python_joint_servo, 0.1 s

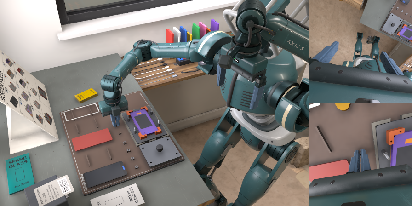R joints 74 55 -74 93 -99 94 -43, 490 -309 27, 0 0 -100, -98 18 0, 5. L joints 157 32 -113 83 143 -112 50, 347 177 436, 0 0 -100, 0 -100 0, 110. Torso joints 353. Base. Camera 879 600 936, -42 -65 -64, -83 55 -2
right.servo_j([1.288, 0.957, -1.283, 1.623, -1.730, 1.637, -0.749])
right.gripper.move(0.005)
left.servo_j([2.735, 0.561, -1.976, 1.456, 2.497, -1.960, 0.881])
left.gripper.move(0.110)
torso.move(0.353)
base.move(0.000, 0.000, 0.000)

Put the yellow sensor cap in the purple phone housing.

right.servo_j([1.299, 0.959, -1.277, 1.632, -1.723, 1.652, -0.745])
right.gripper.move(0.000)
left.servo_j([2.736, 0.563, -1.975, 1.459, 2.497, -1.960, 0.882])
